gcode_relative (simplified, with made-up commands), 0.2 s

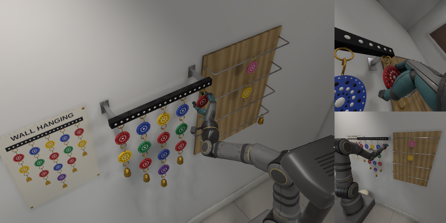R 572 -12 1271, 100 -2 -2, 0 -77 64, 38, tips 12 12 105, 18 64 106, 3 61 105. Base. Camera -203 653 2167, 60 -40 -69, -55 -84 1

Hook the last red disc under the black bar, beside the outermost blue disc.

G91 G1 X5.8 Y0.5 Z-6.2 A0.2 B0.3 C0.0 S22.5
